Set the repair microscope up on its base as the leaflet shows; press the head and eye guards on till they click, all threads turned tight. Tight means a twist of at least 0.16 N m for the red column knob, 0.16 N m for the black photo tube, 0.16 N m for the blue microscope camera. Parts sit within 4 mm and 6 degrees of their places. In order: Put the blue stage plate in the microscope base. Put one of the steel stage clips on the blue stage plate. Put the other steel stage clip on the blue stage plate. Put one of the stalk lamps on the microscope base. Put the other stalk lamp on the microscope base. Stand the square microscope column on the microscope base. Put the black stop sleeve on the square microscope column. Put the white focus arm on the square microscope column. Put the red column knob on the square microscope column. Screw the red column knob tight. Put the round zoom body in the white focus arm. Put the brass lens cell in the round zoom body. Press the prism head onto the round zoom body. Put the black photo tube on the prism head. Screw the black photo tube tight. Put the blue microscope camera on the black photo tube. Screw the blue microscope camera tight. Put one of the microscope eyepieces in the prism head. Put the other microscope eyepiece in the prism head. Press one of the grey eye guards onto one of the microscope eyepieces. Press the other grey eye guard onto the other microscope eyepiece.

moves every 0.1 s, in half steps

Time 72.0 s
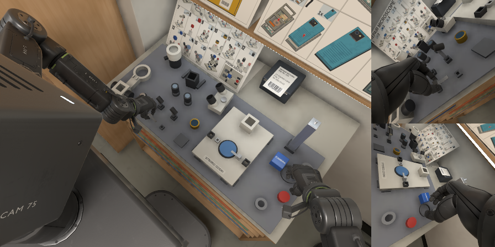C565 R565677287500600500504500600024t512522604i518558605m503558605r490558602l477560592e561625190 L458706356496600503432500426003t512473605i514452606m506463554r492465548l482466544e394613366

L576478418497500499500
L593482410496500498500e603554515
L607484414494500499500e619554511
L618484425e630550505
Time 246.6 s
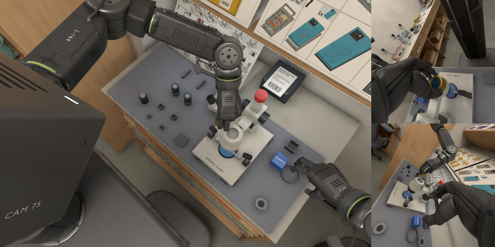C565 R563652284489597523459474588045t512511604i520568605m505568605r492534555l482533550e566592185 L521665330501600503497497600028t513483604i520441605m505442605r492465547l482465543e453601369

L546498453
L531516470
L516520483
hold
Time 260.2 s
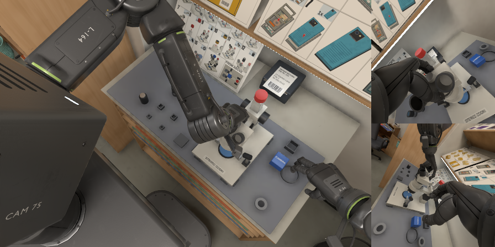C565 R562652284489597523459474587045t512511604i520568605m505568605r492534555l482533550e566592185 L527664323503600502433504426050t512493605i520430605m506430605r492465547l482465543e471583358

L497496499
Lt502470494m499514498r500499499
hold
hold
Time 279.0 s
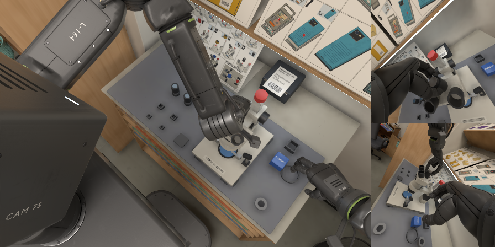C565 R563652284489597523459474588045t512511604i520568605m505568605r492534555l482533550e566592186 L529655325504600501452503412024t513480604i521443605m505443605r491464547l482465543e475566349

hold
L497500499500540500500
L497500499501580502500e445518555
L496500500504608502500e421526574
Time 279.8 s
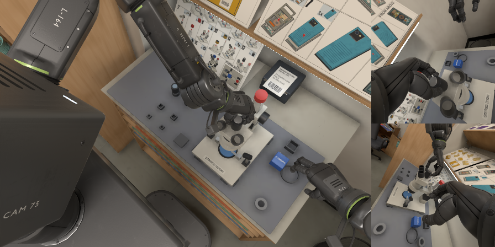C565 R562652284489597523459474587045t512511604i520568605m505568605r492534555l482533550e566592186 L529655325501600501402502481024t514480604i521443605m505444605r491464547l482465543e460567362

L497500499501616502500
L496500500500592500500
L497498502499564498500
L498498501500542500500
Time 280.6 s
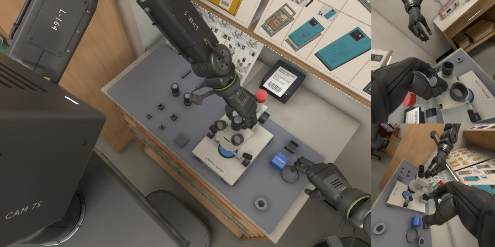C565 R562652284489597523459474588045t512511604i520568605m505568605r492534555l482533550e566592186 L529655325502600501416501555024t514480604i521443605m505443605r491464547l482465543e463556353

L496500500504542502500
L496500498501568502500e508534516
L496500498501596502500e508564533
L496500500502612503500e510588539
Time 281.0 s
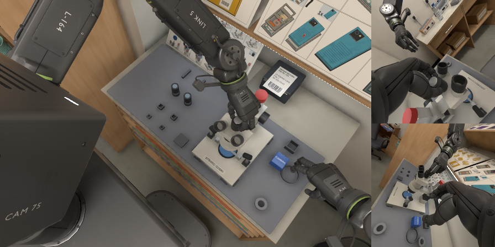C565 R562652284489597523459474588045t512511604i520568605m505568605r492534555l482533550e566592186 L529655324501600501448499586024t514480604i520443605m505444605r491464547l482465543e464560355

L494502506504602502500e514596534
L497502507504566502500e510568520
L496500505503532501500
L496500500
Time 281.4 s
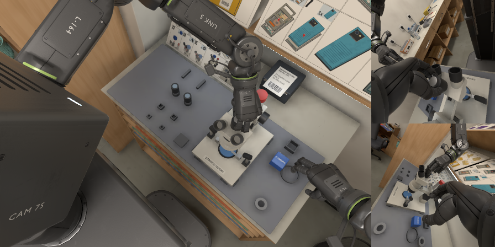C565 R563652283489597523459474588045t512511604i520568605m505568605r492534555l482533550e566592185 L529655325500600503484497599024t514480604i521443605m505443605r491464547l482465543e466571359

hold
hold
L497500502
hold
hold
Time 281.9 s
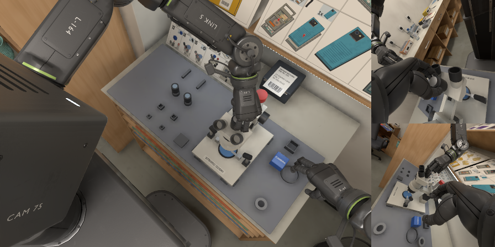C565 R563652284489597523459474588045t512511604i520568605m505568605r492534555l482533550e566592186 L528655325500600503484497599024t514480604i521443605m505443605r491464547l482465543e466572360

hold
Lt500481494m500509497
L497500499500496500500t500490498i499505499m500504499
L497500499499486498500t500501500i500499500m500500501
L497500499498450497500m500499500
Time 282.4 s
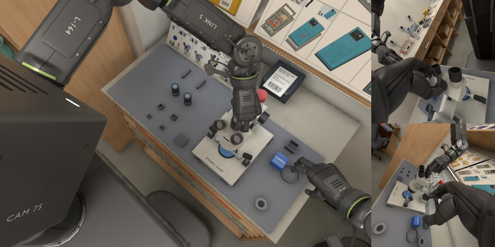C565 R563652284489597523459474588045t512511604i520568605m505568605r492534555l482533550e566592186 L528655325500600503482497598026t513480604i521442606m505442606r491464547l482465543e465572360

L497500499498410497500t501502500i500499500m500499500
L497500499497382495500t501502500i500498500m500498499
L497498499497374495500t501503500i500497500m500498499
L497496499497390495500t500504500i500495500m500495499r500500502l500501503
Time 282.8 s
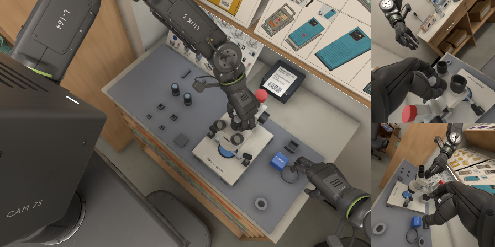C565 R562652284489597523459474587045t512511604i520568605m505568605r492534555l482533550e566592185 L528656325500600502431498573031t514483604i521439606m505440605r491464547l482465543e461562358

L497496499497410495500t499503500i499496500m500496500r500502505
L498496501497424495500t499501500i499498500r500501503e516462465
L497498502498428497500r500502505l501502503e514476473
L496500505499414498500r500501504l501501503e515490482
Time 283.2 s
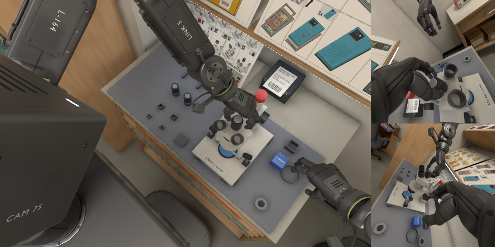C565 R563652284489597523459474588045t512511604i520568605m505568605r492534555l482533550e566592186 L529655325502600500405502531037t513486604i520436606m505436605r491465551l482467547e464554351

L495500503499394498500e513516502
L494500501499378498500e513550525
L491502501499372498500r500500501l500500501e516590542
L489502502497368499500l500500501e530606533
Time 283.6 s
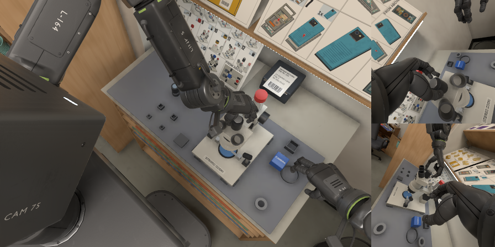C565 R562652284489597523459474587045t512511604i520568605m505568605r492534555l482533550e566592186 L529655325504600500406504466037t513486604i520436606m505436605r491466555l482467549e466560354

L489502502497368499500e555576494
L493500500497368499500e578522443
L495498496498368497500e583498421
L499496494500368496500e578488410
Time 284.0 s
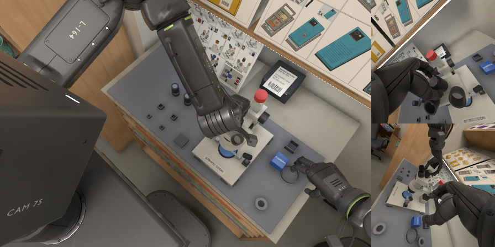C565 R563652284489597523459474588045t512511604i520568605m505568605r492534555l482533550e566592185 L528656326503600500448502414037t513486604i520436606m505436605r491466555l482467550e476567349

L497496495500372496500e568484409
L499496498501406497500e548484429
L499496498501448497500
hold
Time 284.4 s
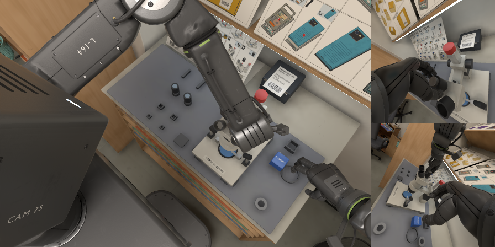C565 R563652284489597523459474588045t512511604i520568605m505568605r492534555l482533550e566592186 L528656325504600502514502401037t513486604i520436606m505436605r491466555l482467550e484565337

L498498501
hold
hold
hold
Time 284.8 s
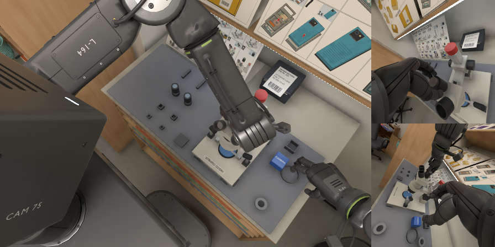C565 R562652284489597523459474587045t512511604i520568605m505568605r492534555l482533550e566592186 L528655325504600503516502401037t513486604i520436606m505436605r491466555l482467550e485565337

hold
L497500499
L497500499
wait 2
Lt500495500i500506500m500505500
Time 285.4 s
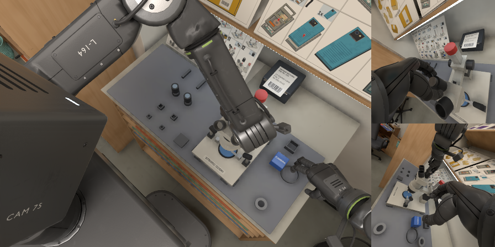C565 R563652284489597523459474588045t512511604i520568605m505568605r492534555l482533550e566592186 L529656325504600503516502401037t513485604i520436606m505436605r491466555l482467550e485565337

L497498499500502500500
L497498499500504500500i500506500m500505500
L496498500500514500500t500496500i500506500m500505500e497504507
L496500500501548502500t500501500i500502500m500501500e481512535
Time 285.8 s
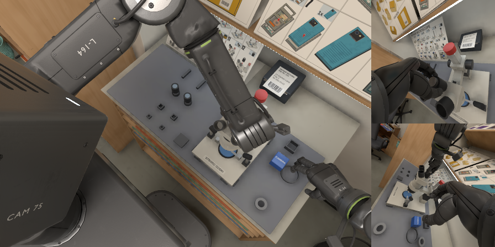C565 R563652284489597523459474588045t512511604i520568605m505568605r492534555l482533550e566592186 L529656325504600502511502401027t513482605i520442606m505441606r491466555l482467550e484565337

L497500499501586502500t500492499i499505499m500503499r500500499e463514558
L497500499504614502500t501484496i499508497m500506497r500500497l501500498
L497498499504628502500t501478494i499511497m500509497e437496566
L494498499502632503500e418514585
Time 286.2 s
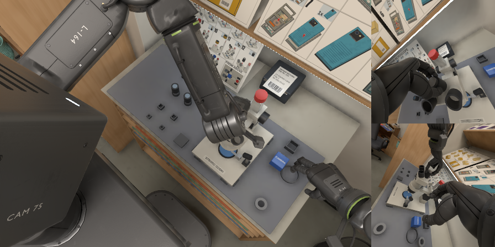C565 R563652284489597523459474587045t512511604i520568605m505568605r492534555l482533550e566592186 L529656325504600502457503410025t514480604i520443605m505442605r491466553l482467548e477565347

L496498500502632503500t500479494i499511497m500509497r500500498l501500498e402532597
L496498500503632501500m500510497r500500498
L497498502503634501500r500500498l500500498e417498553
L496498500503634501500r500500498l500500498e443462518
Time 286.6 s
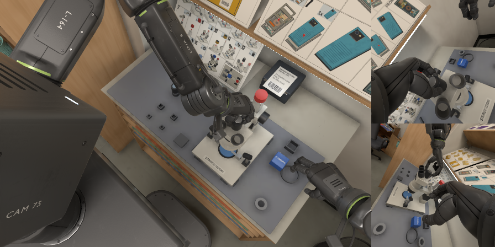C565 R562652284489597523459474587045t512511604i520568605m505568605r492534555l482533550e566592185 L529656325502600501403502475024t514480604i521444605m505442605r492466551l482467546e462568360

L496498500504628502500
L497498502501604502500i498510497r500500498l500499498
L497498502501578502500
L498496504500558500500
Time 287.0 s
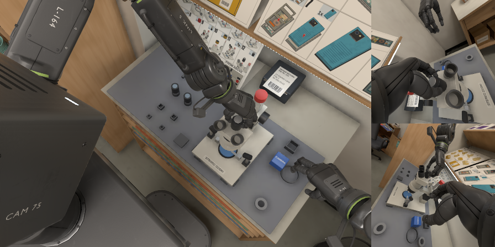C565 R563652284489597523459474588045t512511604i520568605m505568605r492534555l482533550e566592185 L529656325501600502406500533024t513480604i520444605m505442605r492466549l482467544e460559357

L498496501500550500500r500499499l500499499
L498498501500546500500e522484475
L498498501501556502500e519500486
L498498501502582503500e515524505
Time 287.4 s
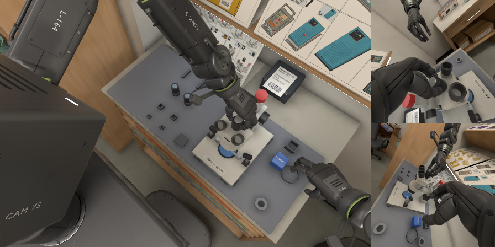C565 R562652284489597523459474588045t512511604i520568605m505568605r492534555l482533550e566592186 L529656325502600501420501560024t514480605i520444605m505442605r492466548l482466543e463556353

L496498500503608505500r500499499l500499499e516550518
L496500500505624504500e519580531
L496500505505612504500e518584529
L495500508504574502500
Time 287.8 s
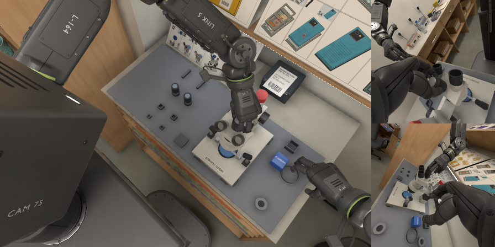C565 R563652284489597523459474588045t512511604i520568605m505568605r492534555l482533550e566592185 L529656325501600502474498597024t514480605i520444605m505442605r492465547l482465542e466566357

hold
hold
Lt499481494i499509498m500508497r499499500
Lt499485496i499507498m500506498
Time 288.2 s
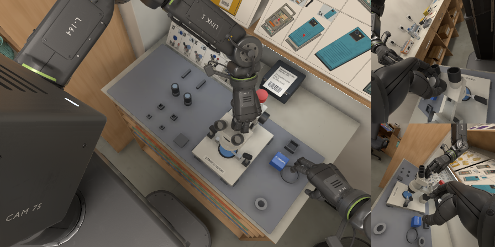C565 R562652284489597523459474587045t512511604i520568605m505568605r492534555l482533550e566592185 L528656325500600503483497599024t514480604i520444605m505442605r492465547l482465542e467569358

hold
Lt499486496
Lt499491498i499505499m500505499
L498498501500496500500t500499500i500501500m500501500e496506505
L498498501500478500500t500501500i500499500m500499500e484504512
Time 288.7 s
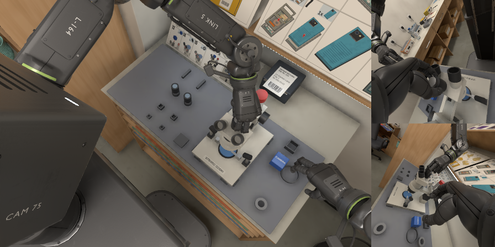C565 R563652284489597523459474588045t512511604i520568605m505568605r492534555l482533550e566592185 L529656325500600503482497598027t514481605i521442606m506441606r491464547l481465542e467570358

L498500501499438498500t500501500i500499500m500498500
L497500499498402497500t500502500i500498500m500498500
L496498498498380497500t500502500i500498500m500498500
L494496499497378495500t500505500i499494500m500496500r500501502l500501502
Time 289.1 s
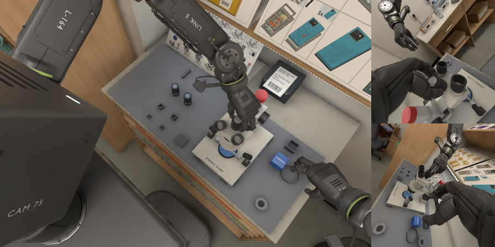C565 R562652284489597523459474588045t512511604i520568605m505568605r492534555l482533550e566592185 L529656325500600502433499574032t513484605i521440606m506438606r491464547l481465542e462564358

L496496500497394495500t500503500r501502503
L496496500498410497500i499497500r501502506l501502505
L495498503498420497500r500500504l501501503e519464462
L498498504498412497500t499500500r500500503e517480471
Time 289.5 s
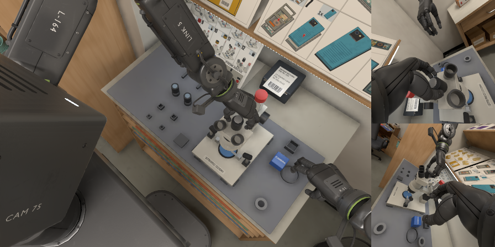C565 R563652284489597523459474587045t512511604i520568605m505568605r492534555l482533550e566592185 L529655324502600500404502528038t513486605i520436606m506436606r492466552l482467547e464554351

L496500505498396497500r500500502l500500501e516502488
L494500501499380498500l500500501e517532508
L493502500499372498500t500499500r500500502e520570532
L490502499498370501500l500500501e527596537
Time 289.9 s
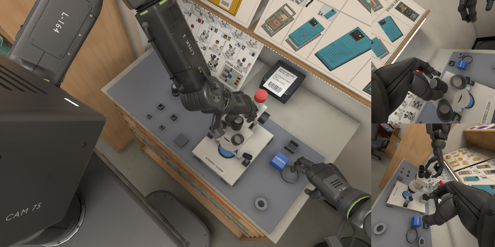C565 R562652284489597523459474587045t512511604i520568605m505568605r492534555l482533550e566592185 L530655325504600500408504460038t512486605i520436606m506435606r492466554l482467548e466557352

L488502500497370499500l500500501e547582508
L490500499497370499500l500500501e566548466
L495500496498370497500l500500501e576520437
L499498494498368497500e576502421
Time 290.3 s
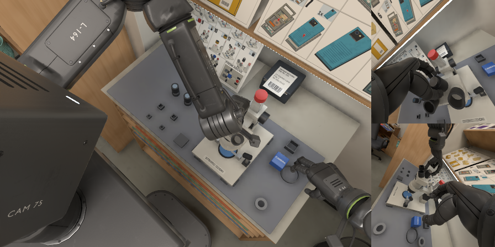C565 R563652284489597523459474588045t512511604i520568605m505568605r492534555l482533550e566592185 L528656326504600501453502412037t512486605i520436606m506435606r492466555l482467549e475567349

L499498494498370497500e570488411
L500496496500398496500l501500501e552486424
L499498498501440497500
L499498498
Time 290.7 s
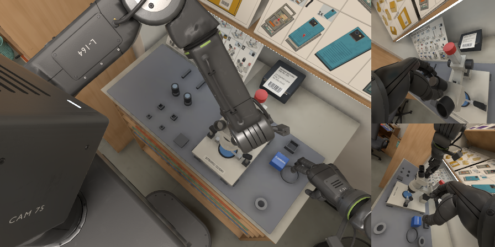C565 R563652284489597523459474588045t512511604i520568605m505568605r492534555l482533550e566592186 L528656325504600503515502401037t512486605i520436606m506435606r492466555l482467550e484565337

hold
hold
hold
L499498498500502500500t500496500i500505500m500505500
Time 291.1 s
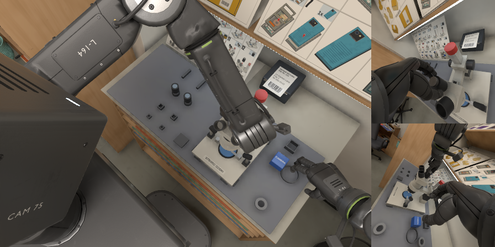C565 R562652284489597523459474588045t512511604i520568605m505568605r492534555l482533550e566592186 L528656325504600503516502401037t512485605i520436606m506436606r492466555l482467550e485565337

L498498501500504500500t500495500i500506500m500506500
L498498501500506500500t500495500i500506500m500506500
L497500502500514500500t500495500i500507500m500506500
L496500500500548500500t500499499i500503499m500501499e481510535
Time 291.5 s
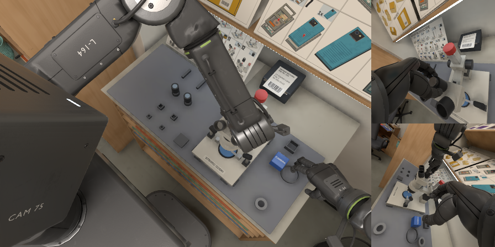C565 R563652284489597523459474588045t512511604i520568605m505568605r492534555l482533550e566592186 L529655325504600503510502401027t513482605i520442606m505442606r492466555l482467550e484565337

L497500499501586502500t501491498i499505498m500504498e462514561
L497500499502614503500t501483496i499507498m500507497r500500497l500500498
L497498499504626502500t501478493i499511497m499510496e435496570
L496498498502632503500e418514585
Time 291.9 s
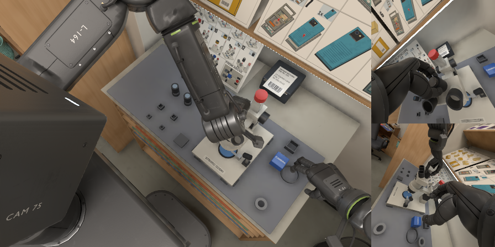C565 R562652284489597523459474587045t512511604i520568605m505568605r492534555l482533550e566592186 L529656325503600501448503414024t513480604i520443605m505443605r492466553l482467548e477565347

L496498498502634503500t501478493r500500498l500500498e402534597
L496498500502634503500t501479494i498511497m500510497r500500498
L496498500503632501500r500500498l500500498e416498554
L496498500503632501500e445462517
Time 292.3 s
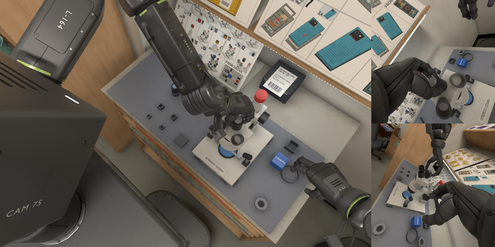C565 R562652284489597523459474588045t512511604i520568605m505568605r492534555l482533550e566592185 L529656325501600501403502475024t514480604i520443605m505443605r492466551l482467546e462568360

L497498499503628501500t500479494m500509497r500500498l500499498
L496496500501602502500
L497496502500574500500
L497496502500552500500r500499498l500499498
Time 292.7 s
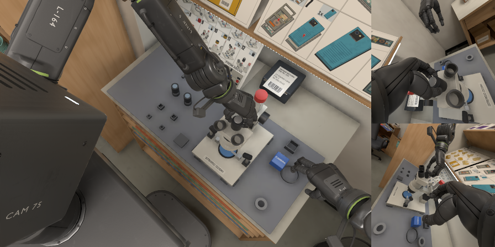C565 R563652284489597523459474588045t512511604i520568605m505568605r492534555l482533550e566592185 L529656325501600501405501532024t513480604i520443605m505443605r492466549l482466544e460559358

L497498502500542500500
L498496501500538500500
L497498499501538502500e518490480
L497498499501548502500t500479494r499499499
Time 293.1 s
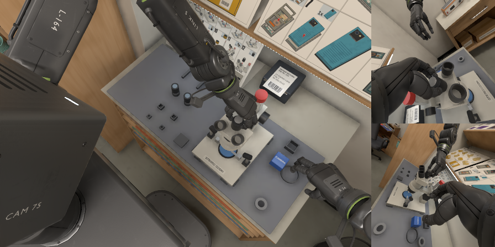C565 R562652284489597523459474588045t512511604i520568605m505568605r492534555l482533550e566592186 L529656325502600501415501553024t513480604i520443605m505443605r492465547l482465543e463556353

L496498500502576503500e514522503
L497498499502604503500e517544516
L497498499505622504500e519574528
L495500503505616504500e519586531
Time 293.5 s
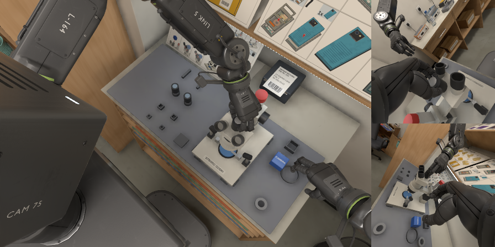C565 R563652284489597523459474588045t512511604i520568605m505568605r492534555l482533550e566592185 L529656324501600502460499592024t512480604i520443605m505443605r491464547l482465543e466562355

L494500506504578502500
hold
hold
hold
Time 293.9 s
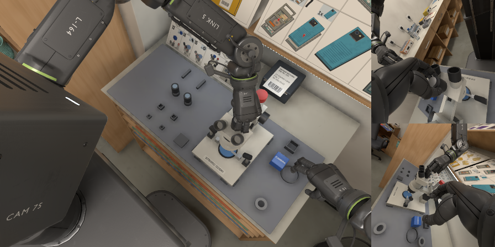C565 R563652284489597523459474587045t512511604i520568605m505568605r492534555l482533550e566592185 L528656325500600503484497599024t513480604i520443605m505443605r491464547l482465543e467569358

hold
L498498501500496500500t500481494i499510497m500509497e498508504
L498498501500486500500t500491498i500504499m500504499e491506508
L497498499499450498500t500501500i500499500m500499500
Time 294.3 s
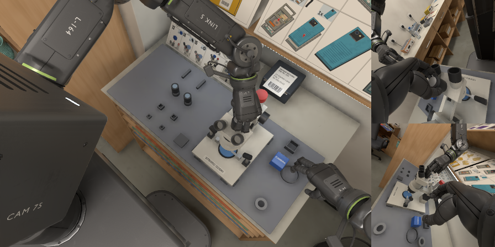C565 R563652284489597523459474588045t512511604i520568605m505568605r492534555l482533550e566592185 L529656325500600503479497598025t512480604i520443605m505442605r491464547l482465543e466570358

L497498499498412497500t500501500
L497498499497386495500t500502500i499498500m500499500
L497498499497376495500t501502500i499498500m500498500
L496498500497384495500t501503500i500496500m500496500
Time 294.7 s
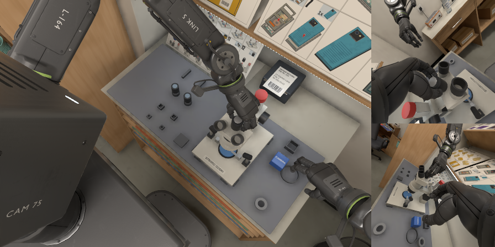C565 R562652284489597523459474588045t512511604i520568605m505568605r492534555l482533550e566592185 L529656325501600502425499566031t512484605i519440605m505440606r491464547l482465543e462561357

L496498500498398497500t501504500i500495500m500495500r500500503l501502502
L497498502498406497500r500501503l500501502e521458457
L497498502498398497500t500501500i500498500r500502506l500502505e521478469
L495500503498386497500r500501503l500501504e517504490
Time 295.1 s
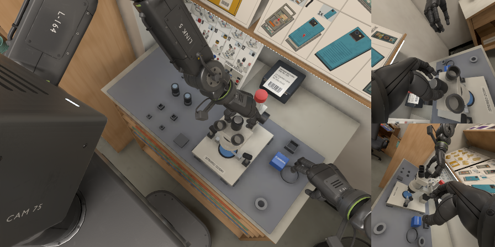C565 R563652284489597523459474588045t512511604i520568605m505568605r492534555l482533550e566592185 L530655325503600500401503512038t513487605i520436606m505436606r491466551l482467546e465553350

L492502502499376498500t500499500l500500502e517538513
L491502501499370498500r500500502l501500501e521578534
L489502502497368499500l501500501e532596532
L488502500496368500500l501501502e551576499
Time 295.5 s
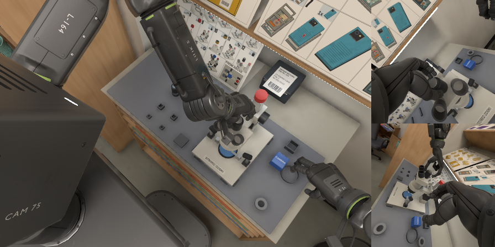C565 R562652284489597523459474588045t512511604i520568605m505568605r492534555l482533550e566592186 L529655325504600500420504440037t513486605i520436606m505436606r491466554l482467548e468562354

L492502498497370499500r500500502l500500501e572538456
L495500496499370498500l500500501e577518434
L497498495499368498500e575500419
L497498495498372497500e566488413
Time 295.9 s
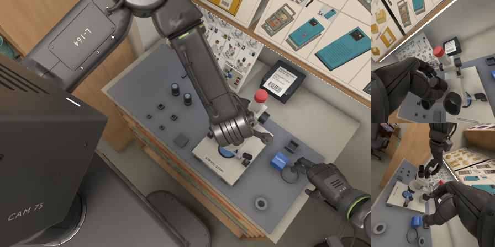C565 R563652284489597523459474588045t512511604i520568605m505568605r492534555l482533550e566592185 L528656325504600502484502401037t513486605i520436606m505436606r491466555l482467550e479567345

L497496495498406497500e548484429
hold
L499498498
L497500499500494500500
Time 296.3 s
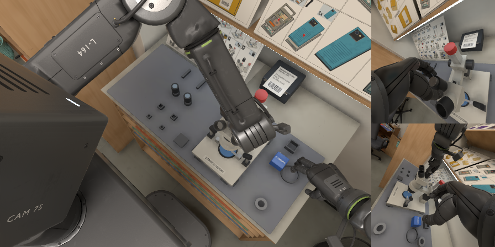C565 R563652284489597523459474588045t512511604i520568605m505568605r492534555l482533550e566592186 L529655325505600502515502401037t513486605i520436606m505436606r491466555l482467550e484565337

hold
hold
L499498498
Lt500495500i500505500m501505500
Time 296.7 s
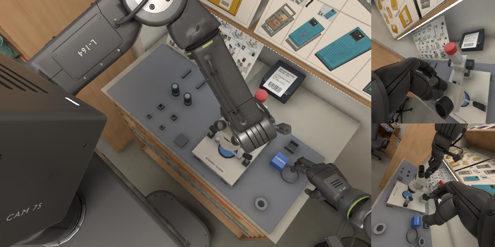C565 R563652284489597523459474588045t512511604i520568605m505568605r492534555l482533550e566592186 L529656325504600503516502401037t513486605i520436606m505436606r491466555l482467550e485565336

L497498499500502500500
L496500500500504500500t500495500i500506500m500506500
L496500500500506500500t500495500i500506500m500506500
L496500500500526500500t500501500i500506500m500501500e490506518
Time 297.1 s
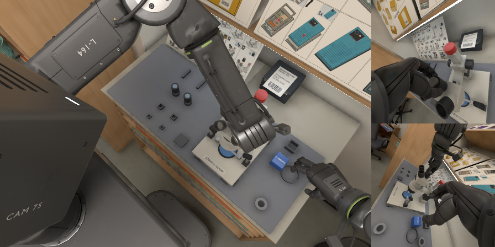C565 R563652284489597523459474588045t512511604i520568605m505568605r492534555l482533550e566592186 L529656325504600503513502401027t513482605i520442606m505441606r491466555l482467550e485565337

L498500501501564502500t500493499i500503499m500503499e473516547
L497500499502600503500t501485496i499506498m500507497r500500498l500499498e455510565
L497498499504622502500t501477493i499509497m499510496l501500498
L496498500503630501500r500500498e430500573
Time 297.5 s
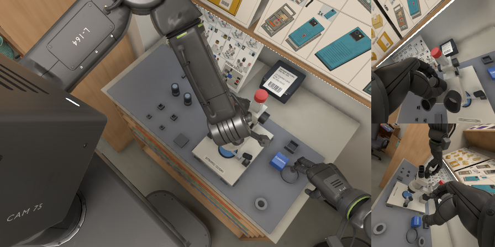C565 R563652284489597523459474587045t512511604i520568605m505568605r492534555l482533550e566592186 L529656325503600502458503409025t514480604i520443605m505442605r491466553l482467548e479566345

L494498499502632503500i499511497m500510496r500500498l501500498e411524592
L496498500502632503500r500500498e402532593
L497498502504632502500m500511496r500500498l500500498
L496498500503634501500i498510497r500500498l500500498e425486542
